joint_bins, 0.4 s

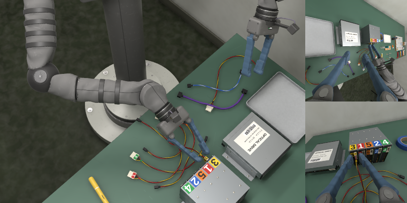R joints 60 19 -84 90 18 -54 84, 685 80 95, 79 43 -43, 47 -88 -1, 20. L joints 81 80 -76 127 -119 67 -128, 522 292 248, 55 -33 -77, 19 -85 50, 42. Camera 1142 -184 1456, -45 11 -89, 28 96 -2

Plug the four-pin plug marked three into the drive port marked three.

136 143 132 166 149 98 133 81 128 128 128 128 128 128 128 86
